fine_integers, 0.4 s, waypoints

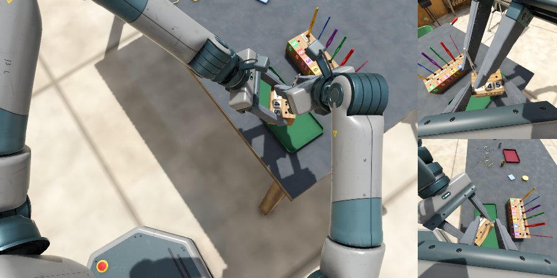R 706 220 172, 6 56 -83, 99 -11 0, 42. L 685 208 114, 52 -39 -76, -60 -80 0, 80. Camera 400 -24 871, 11 31 -94, 86 -51 -7
70646,21982,17168,-19939,-17836,-6149,4223,68509,20792,11372,26202,-8690,9653,7989

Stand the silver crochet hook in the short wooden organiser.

69857,7365,21576,-19931,-17832,-6153,4223,69764,22177,8744,28080,-4475,10426,6980
